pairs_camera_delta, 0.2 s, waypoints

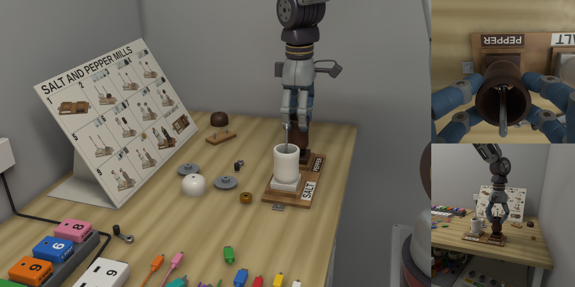R 188 -53 1013, 6 90 44, -34 43 -84, 36, tips 18 -26 146, 18 26 146, -18 26 146, -18 -26 146. Base. Camera 1376, -6 -90 -44

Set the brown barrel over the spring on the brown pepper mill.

position x=+1 y=+16 z=+8 grip=-15 thumb thumb_x=-1 thumb_y=+10 thumb_z=-3 index index_x=+1 index_y=-15 index_z=-4 middle middle_x=+1 middle_y=-14 middle_z=-4 ring ring_x=+1 ring_y=+14 ring_z=-4 | base forward=+0 left=+0 turn_left=+0.0
